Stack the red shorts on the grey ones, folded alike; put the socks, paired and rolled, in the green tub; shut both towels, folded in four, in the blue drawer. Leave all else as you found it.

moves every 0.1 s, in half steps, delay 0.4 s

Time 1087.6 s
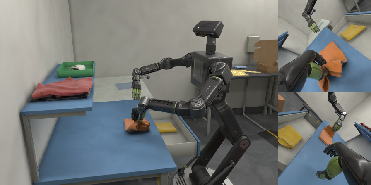C519 R492664708488597481513483402067t515506624i521588625m504588625r487588622l473589609e560608767 L497669602483598511512514402003t515458622i520441625m504440624r488443622l473442609e573620541

L502484511490498500500
L498472526481496499500
R503498500 L497470535478496496500
L499476536478496496500e459468522
L498480540476496495500
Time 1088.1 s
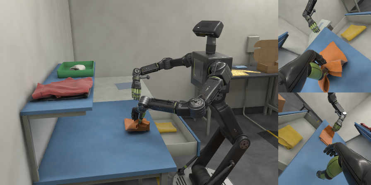C519 R492664708488597481513483402067t515506624i521588625m504588625r487588622l473589609e560608767 L497669603483598512512514402003t515458622i520441625m504440624r488443622l473442609e572620541

L500484542474496496500
L498488543474496496500
L498492543472496497500m500502500
L498498543472496497500
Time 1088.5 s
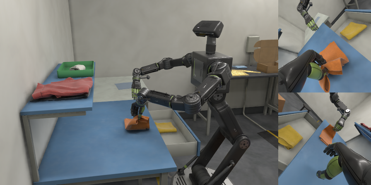C519 R492664708488597481513483402067t515506624i521588625m504588625r487588622l473589609e560608767 L496663609485599496515498401002t515458622i520441625m504440624r488443622l473442609e566614544

L498502543475496497500
L498508540475496497500t501489496r500501500l500501500
L498512540477496498500i500507497
L498514540478496496500
